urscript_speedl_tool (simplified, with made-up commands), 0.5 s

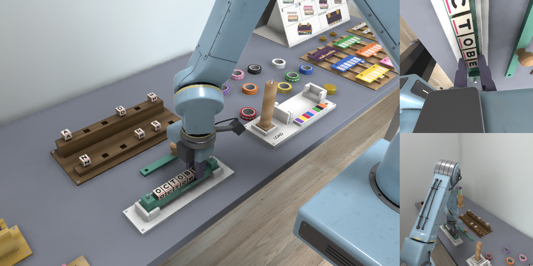R 2 530 528, 0 100 0, -66 0 75, 19. Camera 575, 1 63 78, 100 -1 0

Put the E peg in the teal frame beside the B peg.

speedl(in_tool([0.000, 0.000, 0.001, 0.00, 0.00, 0.00]), a=5)
rq_move(135)
